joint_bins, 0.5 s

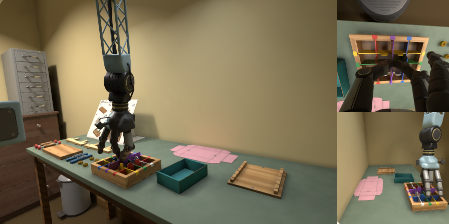R joints 21 37 18 136 -24 9 -68, 499 -1 880, 2 12 -99, 8 99 12, 0, tips 0 -11 175, 30 97 176, 0 9 177, -30 95 176. Torso joints 581. Base. Camera 47 -538 1122, 82 56 -13, 55 -83 -5

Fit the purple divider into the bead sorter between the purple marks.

123 133 122 127 126 122 129 0 128 128 128 128 128 128 128 128 128 128 128 128 128 128 128 128
